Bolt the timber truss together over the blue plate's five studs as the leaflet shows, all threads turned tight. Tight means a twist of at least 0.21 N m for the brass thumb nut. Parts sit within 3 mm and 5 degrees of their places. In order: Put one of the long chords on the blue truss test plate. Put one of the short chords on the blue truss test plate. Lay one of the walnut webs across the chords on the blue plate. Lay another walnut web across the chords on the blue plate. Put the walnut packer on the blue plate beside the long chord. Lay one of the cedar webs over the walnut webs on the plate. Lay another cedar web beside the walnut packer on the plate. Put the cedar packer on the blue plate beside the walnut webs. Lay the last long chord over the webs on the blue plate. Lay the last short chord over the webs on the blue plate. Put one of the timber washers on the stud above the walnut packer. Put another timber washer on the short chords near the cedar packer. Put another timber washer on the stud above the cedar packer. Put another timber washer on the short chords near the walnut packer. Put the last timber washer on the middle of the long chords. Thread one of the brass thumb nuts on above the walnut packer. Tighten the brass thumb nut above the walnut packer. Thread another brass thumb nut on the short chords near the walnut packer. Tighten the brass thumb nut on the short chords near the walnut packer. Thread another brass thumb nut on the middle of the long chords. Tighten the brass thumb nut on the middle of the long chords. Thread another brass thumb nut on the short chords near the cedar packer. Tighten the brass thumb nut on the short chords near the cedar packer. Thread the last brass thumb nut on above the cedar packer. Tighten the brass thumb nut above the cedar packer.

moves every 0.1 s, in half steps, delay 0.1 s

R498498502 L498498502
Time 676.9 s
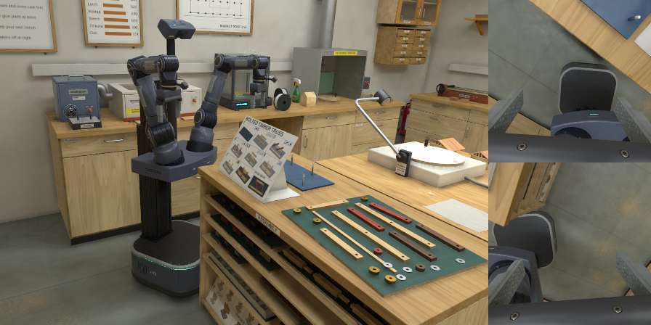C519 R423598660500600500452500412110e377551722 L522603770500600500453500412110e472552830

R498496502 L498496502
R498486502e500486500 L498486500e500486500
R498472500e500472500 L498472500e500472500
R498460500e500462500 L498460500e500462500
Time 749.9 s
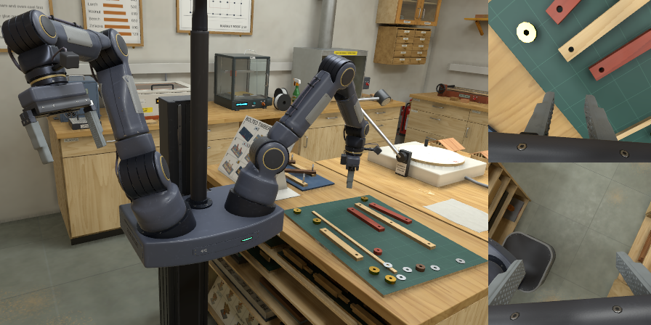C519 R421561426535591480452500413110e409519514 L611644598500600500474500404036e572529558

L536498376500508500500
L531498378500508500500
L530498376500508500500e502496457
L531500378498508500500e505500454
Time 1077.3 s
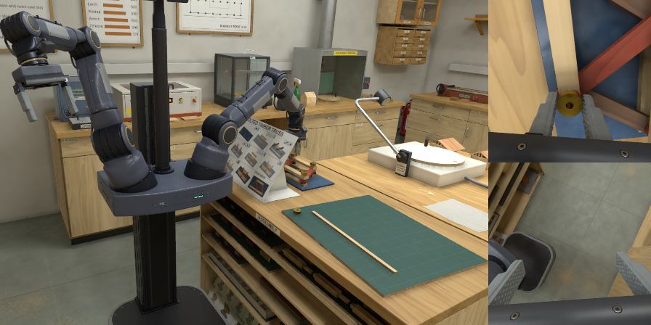C519 R378561498535591480451500413110e366519586 L567653721500600500405500469029e533552664

hold
hold
hold
L500498498500502500511
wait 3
L500498498
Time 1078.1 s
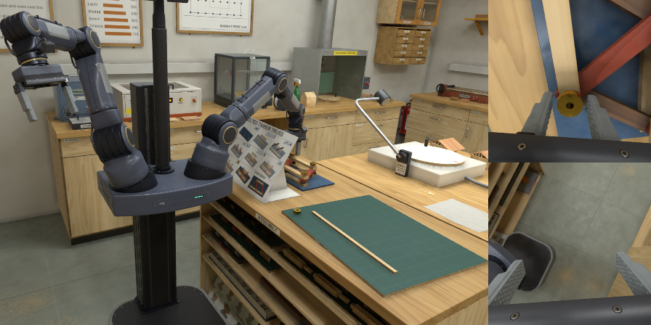C519 R378561498535591480451500413110e366519586 L567653721500600500405500469040e533552664

hold
L500484498
L499460496500498500500
L511452471500484500500
L529464429500460500500
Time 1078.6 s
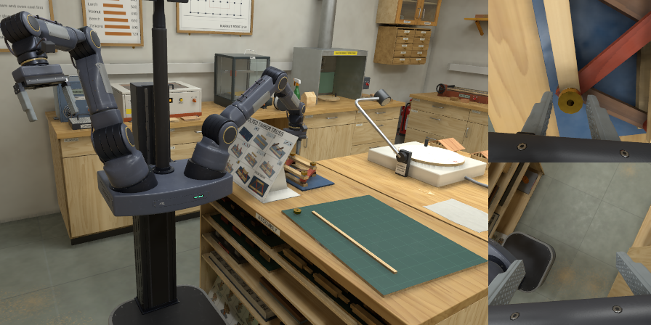C519 R378561498535591480451500413110e366519586 L568648720500600500405500468040e532548661

L543482398500442500500
L550490384500434500500
L550496382500434502500
L550498384500434502500
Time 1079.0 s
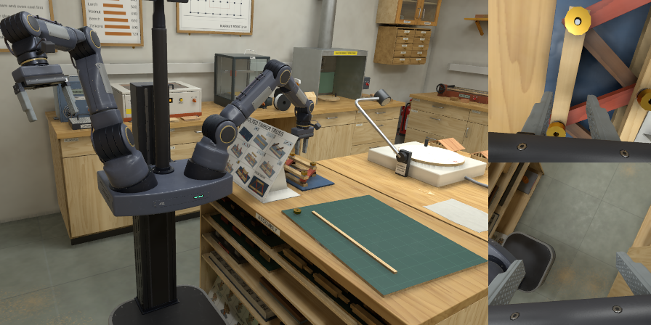C519 R378561498535591480451500413110e366519586 L578644698501600500427501431040e535541647

L551498380500430500500
L551496380500430500500
L548498384498432500500e518496435
L550498384498432500500
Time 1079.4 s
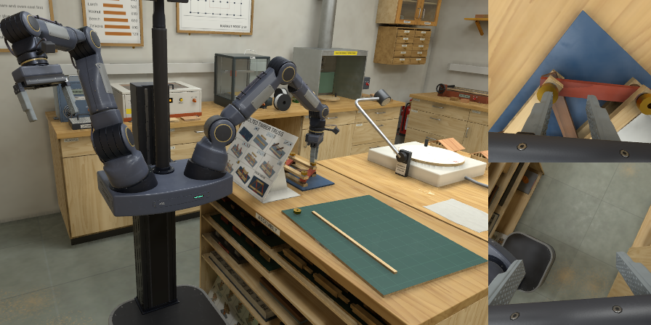C519 R378561498535591480451500413110e366519586 L589644673500600501470501405040e539539633

L543498377498432500500
L526498376500436500500
L501498373500442500500
L475498376500450500500
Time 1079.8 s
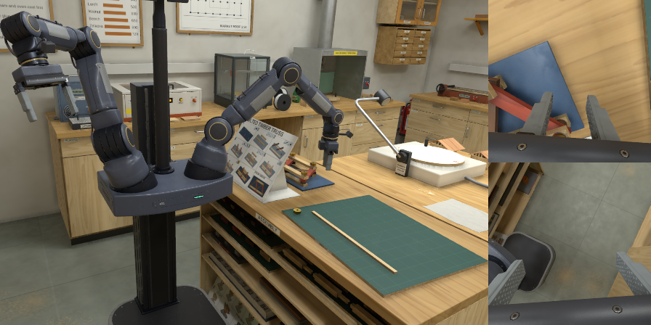C519 R378561498535591480451500413110e366519586 L597644646500600500519500402040e539537619

L452498385500458500500
L433498389500466500500
L422498397498472500500
L421498400498474500500
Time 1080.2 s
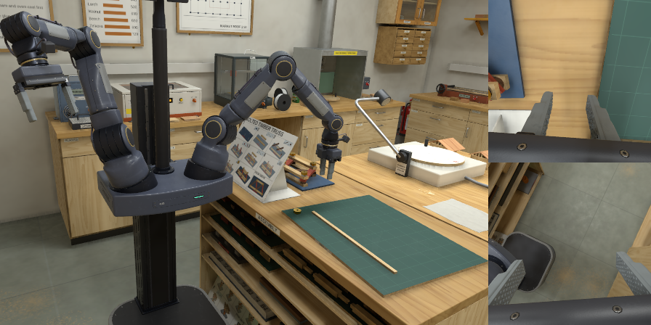C519 R378561498535591480451500413110e366519586 L586644621500600501546501411040e530529611

L418500396500474500500
L420500396500474500500
L423498401500474500500
L426498405500476500500
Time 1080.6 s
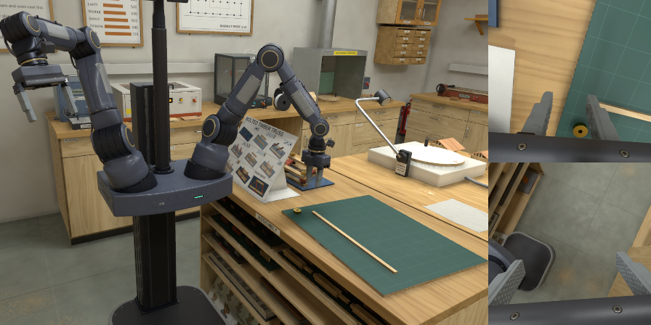C519 R378561498535591480451500413110e366519586 L569644598501600501563500422040e520523604

L438500423498480500500
L454500442498486502500
L473498469500492502500
L489498488500496500500
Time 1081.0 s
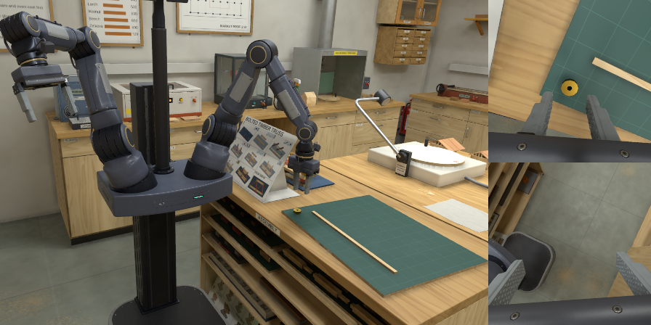C519 R378561498535591480451500413110e366519586 L557644583500600501572500431040e514522599

hold
hold
hold
hold
L500500502
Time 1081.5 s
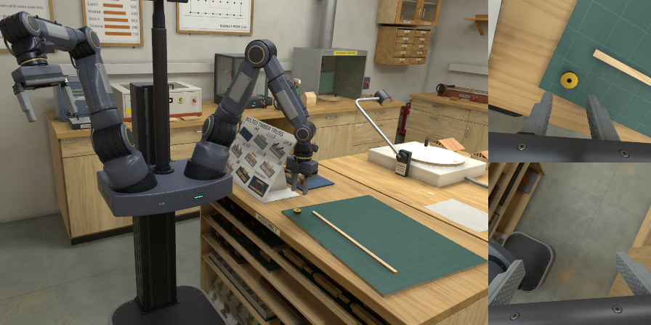C519 R378561498535591480451500413110e366519586 L557644582500600500573500432040e514521599

L501500504
hold
hold
hold
L498518502
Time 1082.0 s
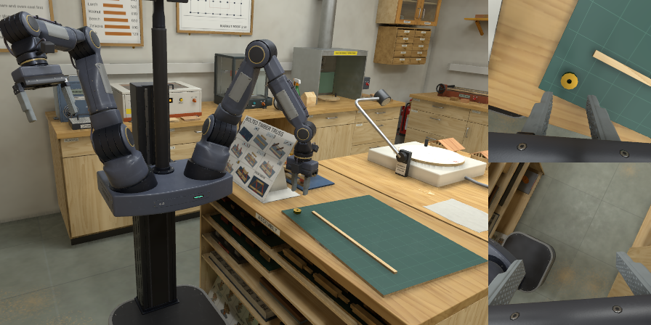C519 R378561498535591480451500413110e366519586 L557644583500600500573500432040e514522599

L498538500
L498558500
L498566500498502500500
L498564500
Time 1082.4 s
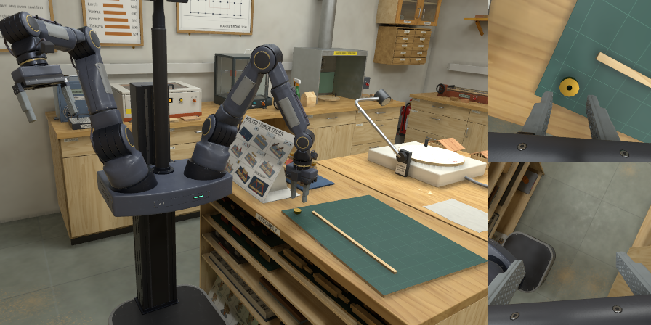C519 R378561498535591480451500413110e366519586 L556656583500600500573500431040e522527592

L498550500
L498538502
L498526502
L500514500
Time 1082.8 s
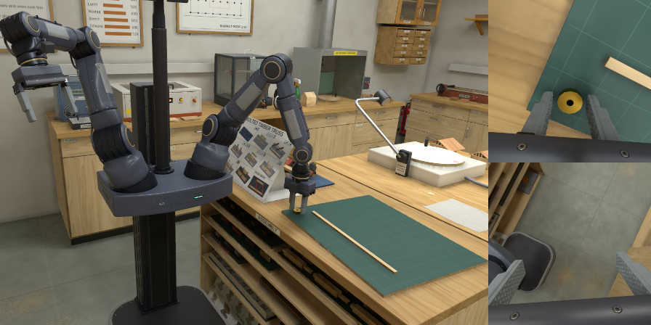C519 R378561498535591480451500413110e366519586 L556665583500600500572500431040e528533589

hold
hold
L498498502
hold
hold
L500498502500500500477
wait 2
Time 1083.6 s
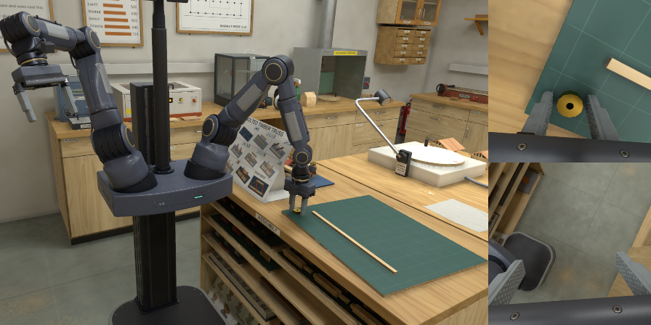C519 R378561498535591480451500413110e366519586 L557665583500600500572500431040e529534589

hold
hold
hold
L498486500
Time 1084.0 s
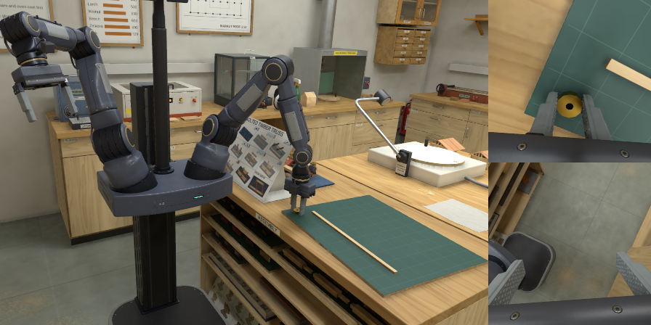C519 R378561498535591480451500413110e366519586 L557665583500600500572500431028e529534589

L498464500
L511444514500490500500
L534436538500472500500
L557444562500456500500
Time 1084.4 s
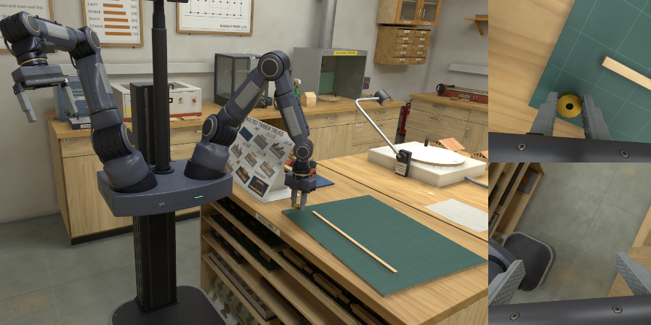C519 R378561498535591480451500413110e366519586 L558657585500600500576500435028e523528594

L575466579500444500500
L582480592500436502500
L573486598500434500500
L562486606500434500500
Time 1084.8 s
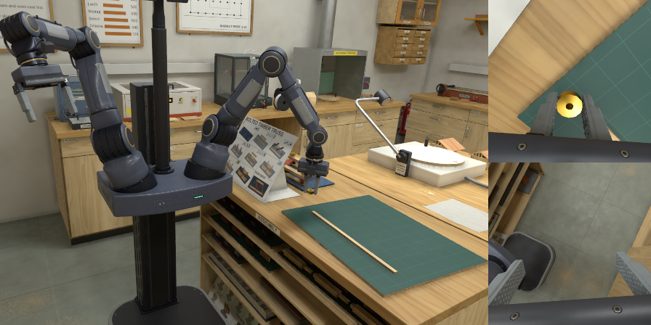C519 R378561498535591480451500413110e366519586 L574650602499600500596501473028e528529599

L552484616500434500500
L538484619500436500500
L527484625502434498500
L515486624502438498500
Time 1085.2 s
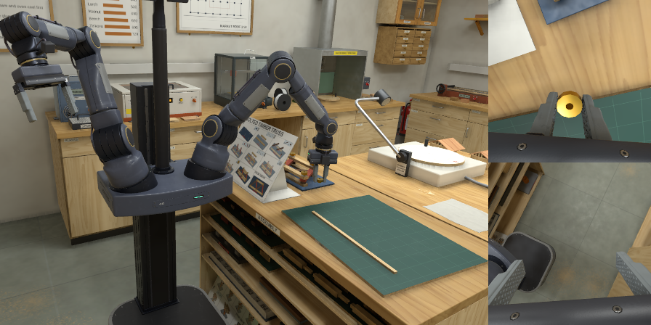C519 R378561498535591480451500413110e366519586 L584647627499600499597501523028e535534605

L509484625500438500500
L500484622500438500500
L488484623500436500500
L474484624500436500500
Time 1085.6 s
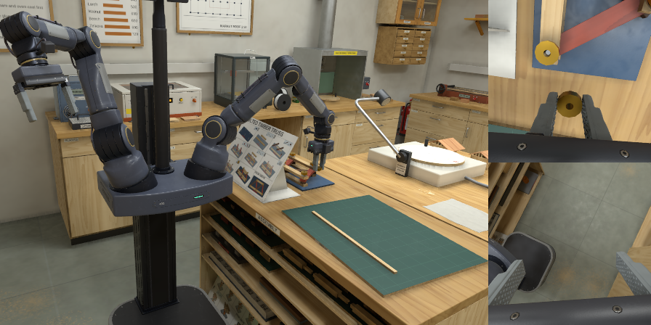C519 R378561498535591480451500413110e366519586 L585644654500600499576501565028e541538613

L462486618502440500500
L453486613502440500500
L447484613500440500500
L440484610500442500500
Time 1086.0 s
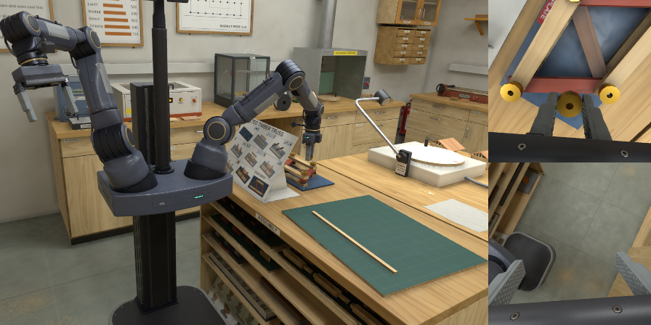C519 R378561498535591480451500413110e366519586 L577641680500600500538500592028e544543623

L433486605500442500500
L422486599502438500500
L414484591502438500500
L406484580500440500500
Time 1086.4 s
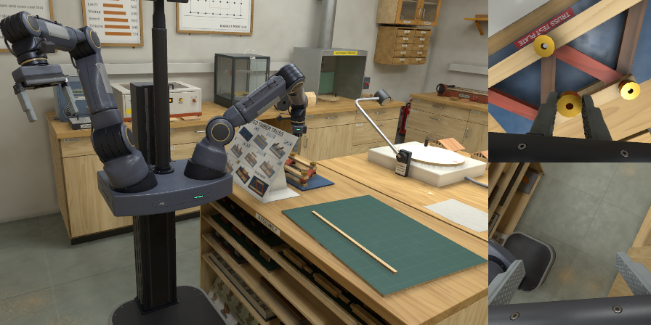C519 R378561498535591480451500413110e366519586 L562638702500600500494500600028e545547634

L396484574500440500500
L397490566500442502500e498520549
L402498558500446502500e498526551
L423512544500458500500e497526546
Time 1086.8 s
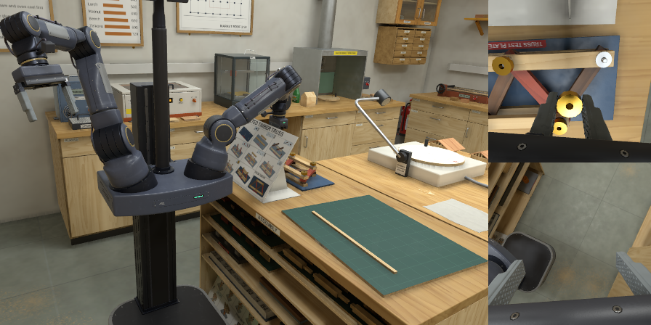C519 R378561498535591480451500413110e366519586 L540636718500600500451500587028e544551646

L454524524500476500500
L480524510502490502500
hold
L498502498500500500500
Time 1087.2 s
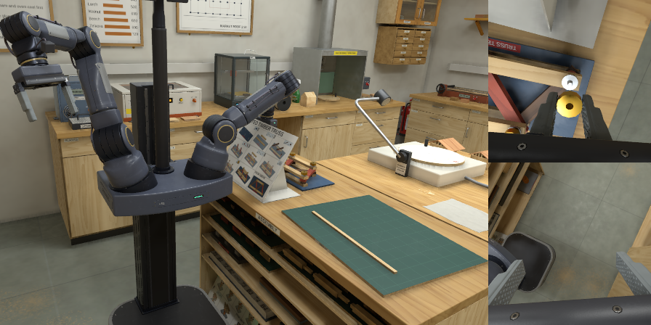C519 R378561498535591480451500413110e366519586 L531640723500600500437500578028e544554650

L500498498
hold
L500506498
L499522494500500498500
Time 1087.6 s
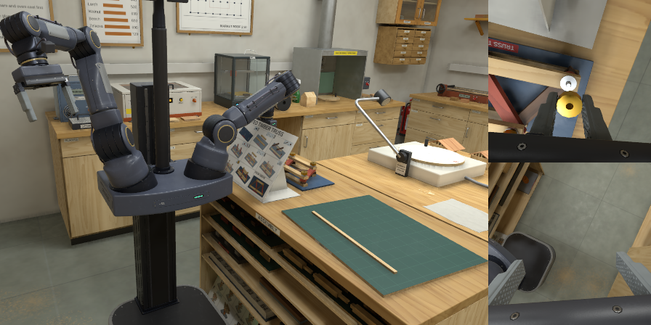C519 R378561498535591480451500413110e366519586 L531640723500600500438500578028e544555651

L499532494
L499534496
L500532498
L498524498
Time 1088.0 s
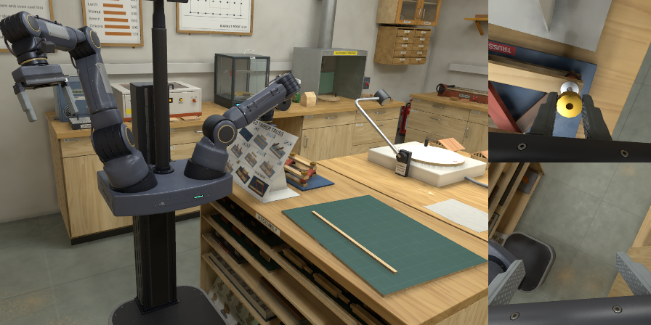C519 R378561498535591480451500413110e366519586 L531647722501600499438501578028e545558652

L500518498
L500512498
L500508500
hold
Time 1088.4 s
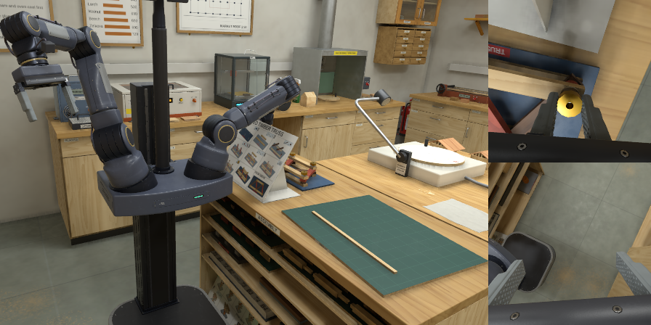C519 R378561498535591480451500413110e366519586 L531651722501600500438501578027e546560653

hold
hold
L500500498500548500500
L500500498502596500500
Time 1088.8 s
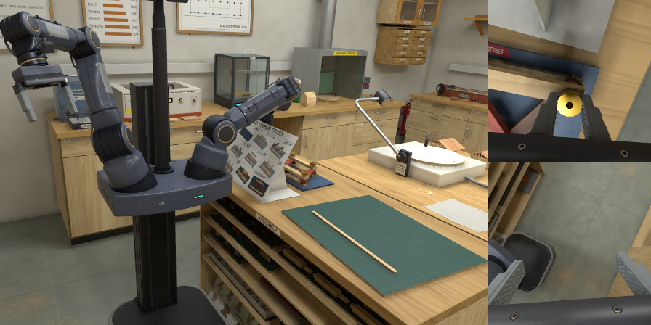C519 R378561498535591480451500413110e366519586 L531651722500600500449500586027e545559653

L500500498502616498500
L500500498502614500500
L500500498502616500500e485482507
L500500498502618498500
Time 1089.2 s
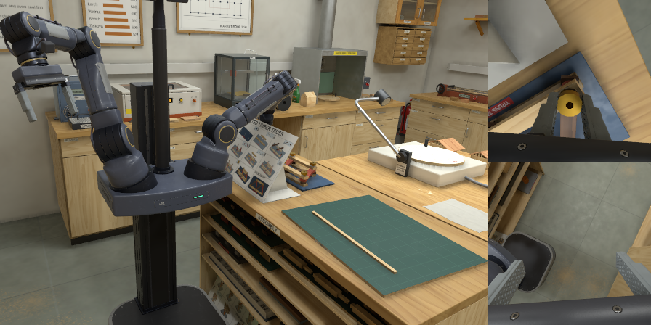C519 R378561498535591480451500413110e366519586 L531651722500600500531500595027e541554655

L500500498502618498500
L500500498502618498500
L500500498502618498500
L500500498502618498500
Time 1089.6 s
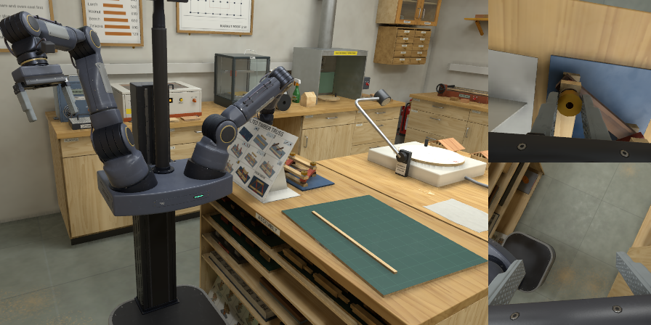C519 R378561498535591480451500413110e366519586 L531651722500600499593500536027e537550657

L500500498502616498500
L500500498502616498500
L500500498502618498500
L500500498502616498500
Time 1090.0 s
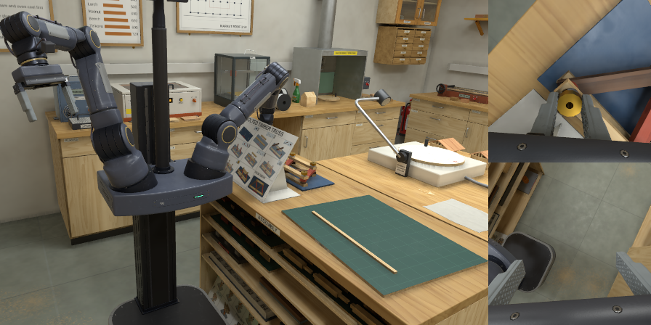C519 R378561498535591480451500413110e366519586 L531651722500600500588500452027e532546659

L500500498502618498500
L500500498502616498500
L502500498500618498500
L502500498500614498500
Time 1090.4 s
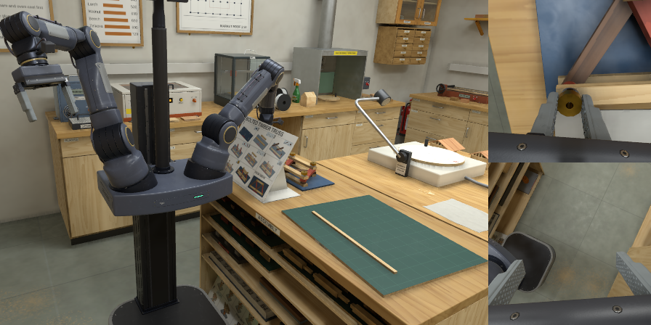C519 R378561498535591480451500413110e366519586 L531652722500600500519500402027e527543661

L502500498502616498500
L502500498500618498500
L502500498500616498500e483494507
L502500498502618498500e493498504
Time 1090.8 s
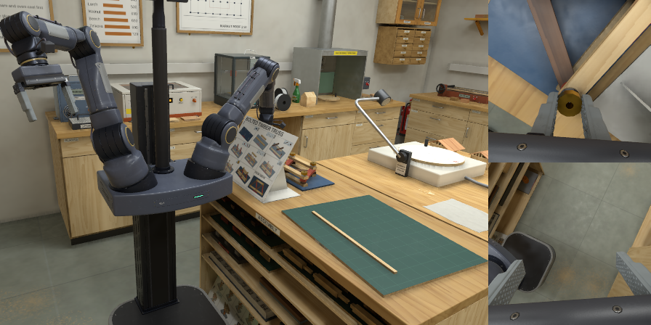C519 R378561498535591480451500413110e366519586 L531652722500600500437500422027e523542663

L500500498500616498500
L500498498500608498500
L500496498500570498500
L499492496
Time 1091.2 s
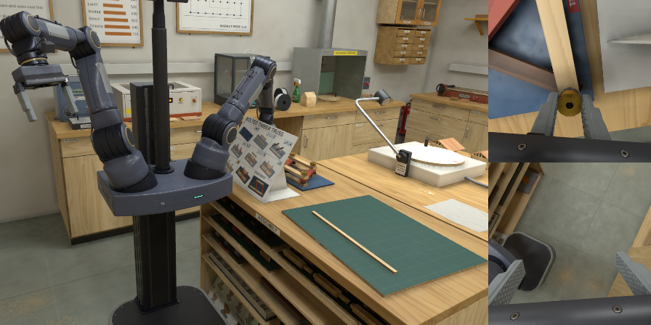C519 R378561498535591480451500413110e366519586 L531652722500600500401500483027e520541665

L499492496500504498500
hold
hold
L500492498500498498511
hold
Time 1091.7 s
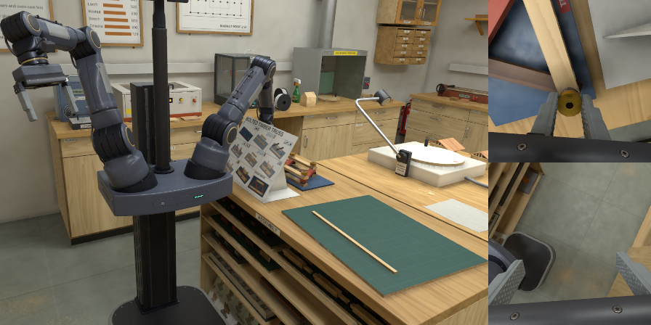C519 R378561499535591480451500413110e366519586 L531652722500600500401500486027e520541665

hold
hold
L500496498500492500500
L500500498500452500500
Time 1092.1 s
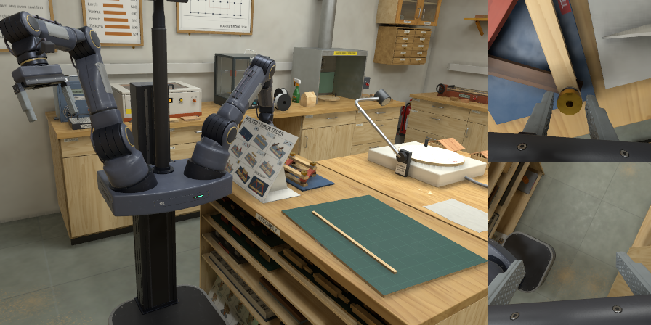C519 R378561498535591480451500413110e366519586 L531651722500600500401500483038e520540664

L500500498500410500500
L500500498498392500500
L500500500498386500500
L500500500500388500500
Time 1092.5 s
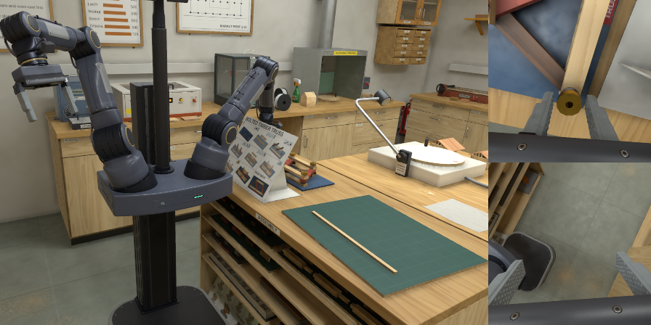C519 R378561498535591480451500413110e366519586 L531651722501600500439500420038e524542663

L500500498500388500500
L500500498498386500500
L498500500498386500500
L500500500498386500500
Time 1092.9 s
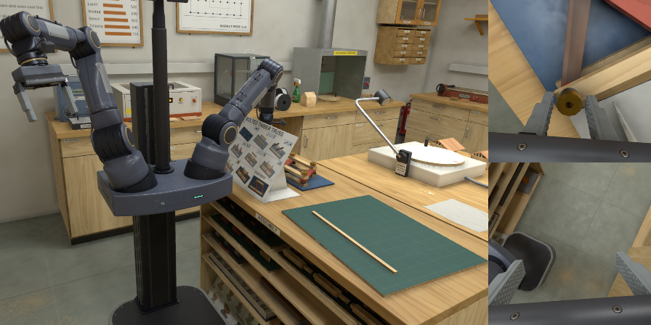C519 R378561498535591480451500413110e366519586 L531651722501600500519500402038e528544661

L500498498498388500500
L500498498500386502500
L500500498500388502500e528518486
L500500498498388500500
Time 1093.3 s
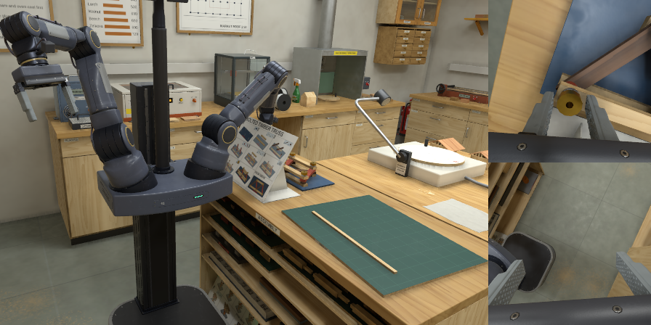C519 R378561498535591480451500413110e366519586 L531651722500600500586500449038e534547658

L500500500498386500500
L498500500500390500500
L500500500500388500500
L498500498500386500500
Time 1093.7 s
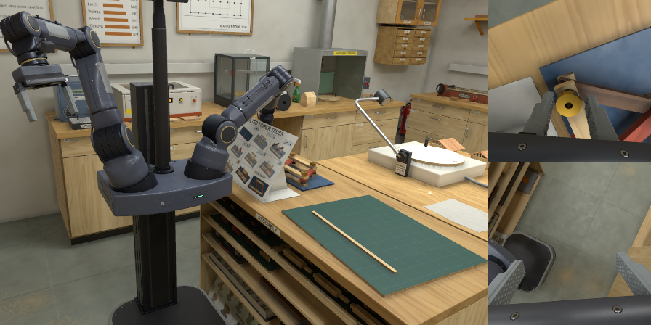C519 R378561498535591480451500413110e366519586 L531651722500600500595500530038e538551656

L500500498500386500500
L500500498498388500500
L498500498498390500500e523526491
L500498498500386500500
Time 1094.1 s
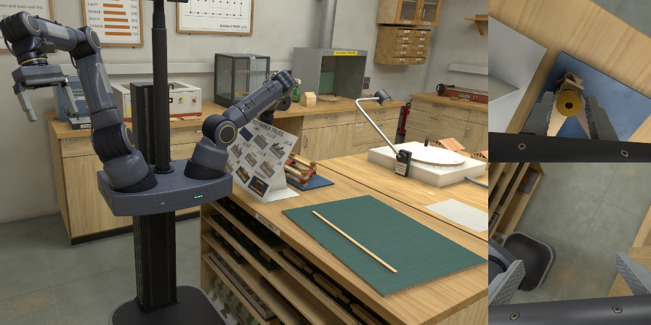C519 R378561498535591480451500413110e366519586 L531651722500600499540500591038e542556655

L500500498500386500500
L500500498500388500500
L498500500498390500500
L498500500498388500500
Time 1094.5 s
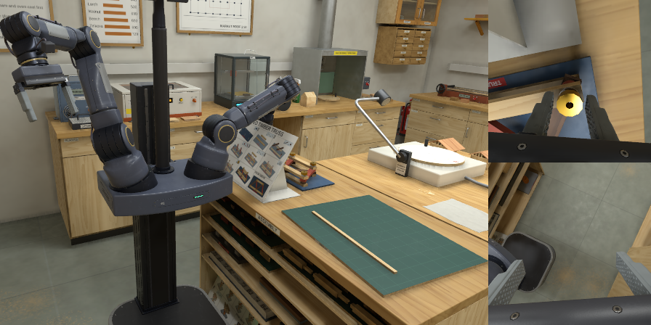C519 R378561498535591480451500413110e366519586 L531652722501600499458501591038e546560653

L498500500500396500500
L500498498500434500500e511516494
L500498498500478500500
hold
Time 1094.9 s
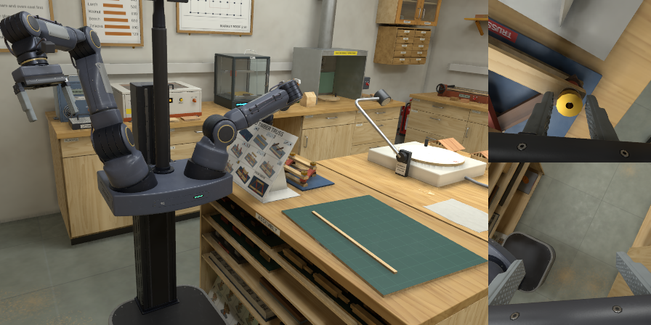C519 R378561498535591480451500413110e366519586 L531652722501600500419501559038e548564652

L500498498500500500500
hold
L500498498500500500485
hold
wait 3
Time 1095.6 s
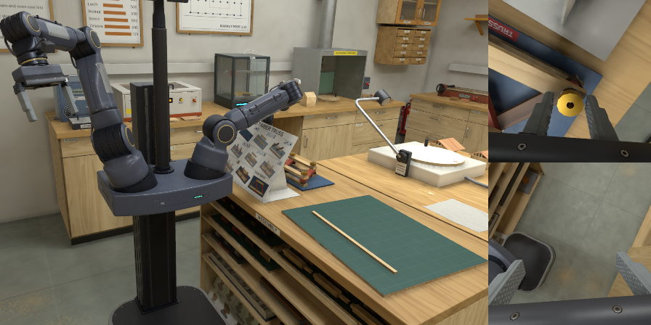C519 R378561498535591480451500413110e366519586 L531652722501600500419501559030e548563652

hold
L500500498500508500500
L500500498500548500494
L500500498502590500500
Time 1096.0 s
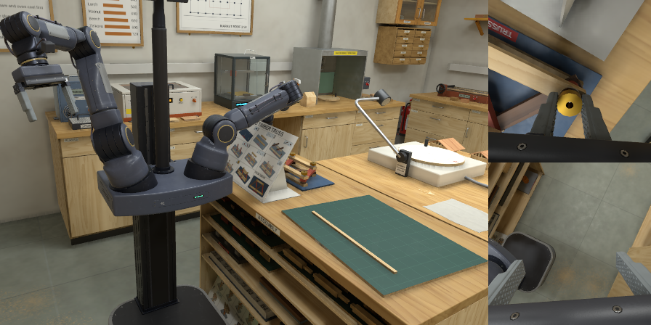C519 R378561498535591480451500413110e366519586 L531652722500600500423501564027e548563652

L500500498502610500500
L500500498502614500500
L498500500500612500500e485482507
L498500500500612500500
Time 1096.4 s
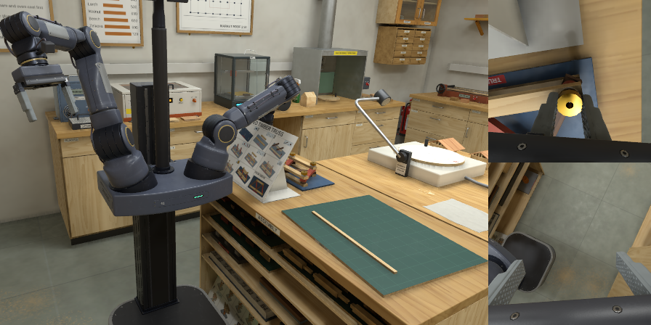C519 R378561498535591480451500413110e366519586 L531652722500600500494500600027e544558654

L498500500502614498500
L500500500502614498500
L500500500502612500500
L500500500502616500500
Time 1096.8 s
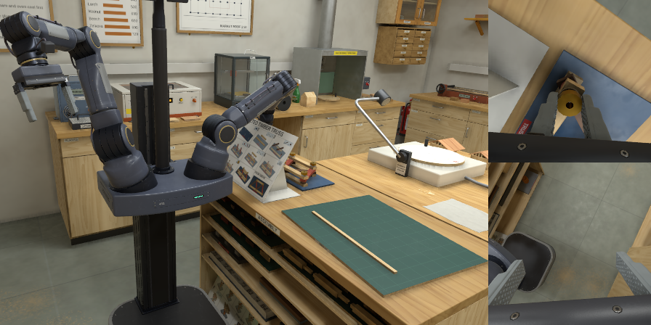C519 R378561498535591480451500413110e366519586 L531652722500600499571500570027e540553656

L500500500502614498500e483484507
L500500502502616498500
L500500502502616498500
L500500502502616498500
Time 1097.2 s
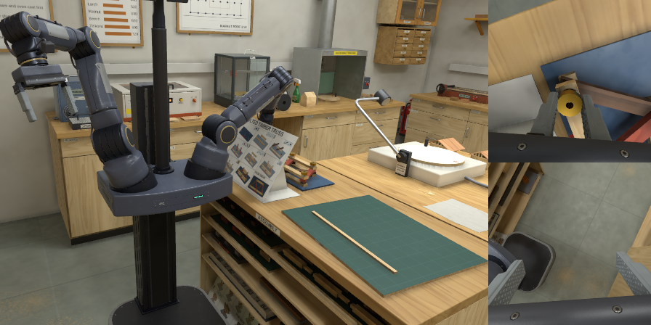C519 R378561498535591480451500413110e366519586 L531652722500600499600500492027e536550658

L500500502502612498500
L500500502502616498500
L502500502502616498500
L502500500502616498500
